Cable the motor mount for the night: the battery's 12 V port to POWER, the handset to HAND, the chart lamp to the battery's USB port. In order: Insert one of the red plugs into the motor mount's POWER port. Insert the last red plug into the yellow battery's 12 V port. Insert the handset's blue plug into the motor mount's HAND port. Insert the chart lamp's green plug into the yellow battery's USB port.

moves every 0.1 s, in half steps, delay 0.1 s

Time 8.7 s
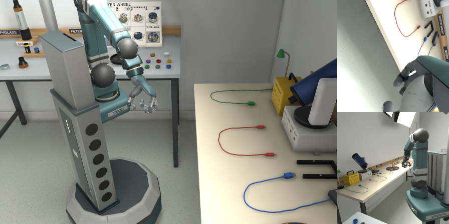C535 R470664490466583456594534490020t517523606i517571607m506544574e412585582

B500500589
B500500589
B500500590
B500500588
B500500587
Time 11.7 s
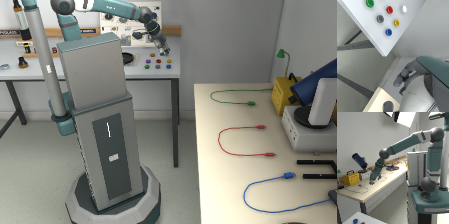C535 R493664610535583457530534589020t517523606i517571607m506544574e391585574

B486500500
B477500500
B468500500
B459500499
B451500499
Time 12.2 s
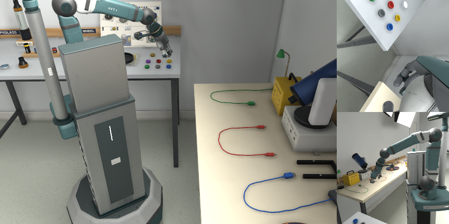C535 R498664601535583457530534589020t517523606i517571607m506544574e397585562

B446500499
B441500500
B436500500
B431500500
B430500500
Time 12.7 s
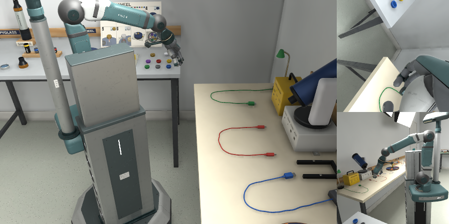C535 R513664573535583457530534589020t517523606i517571607m506544574e412585534

B428500500
B429500499
B430500499
B433500500
B436500500
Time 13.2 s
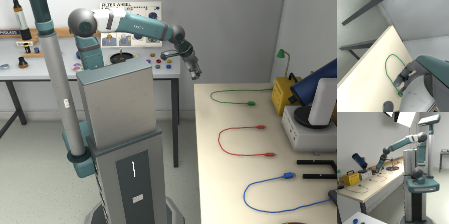C535 R529664543535583457531534589020t517523606i517571607m506544574e427585507

B441500500
B447500500
R500500500500500500500 B453500500
R500500500 B460500500
B469500499
